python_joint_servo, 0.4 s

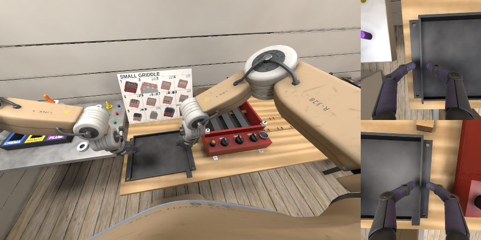R joints 94 -1 -125 97 -56 -15 -83, 385 -89 895, 26 0 -97, 0 -100 0, 23, tips 0 -20 146, 0 19 147. L joints 91 22 -121 109 -59 -24 -95, 384 196 895, 26 1 -97, 1 -100 0, 22, tips 0 20 146, 0 -19 147. Torso joints 592. Base. Camera 94 -11 1456, 63 -10 -77, -15 -99 0
right.servo_j([1.647, -0.016, -2.182, 1.699, -0.985, -0.267, -1.449])
right.gripper.move(0.023)
right.move_thumb(0.000, -0.020, 0.146)
right.move_index(0.000, 0.019, 0.147)
left.servo_j([1.595, 0.381, -2.117, 1.902, -1.030, -0.415, -1.665])
left.gripper.move(0.022)
left.move_thumb(0.000, 0.020, 0.146)
left.move_index(0.000, -0.019, 0.147)
torso.move(0.592)
base.move(0.000, 0.000, 0.000)

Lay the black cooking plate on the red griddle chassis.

right.servo_j([1.647, -0.015, -2.182, 1.701, -0.984, -0.268, -1.450])
left.servo_j([1.595, 0.378, -2.116, 1.896, -1.030, -0.411, -1.668])
left.gripper.move(0.023)
left.move_thumb(0.000, 0.020, 0.147)
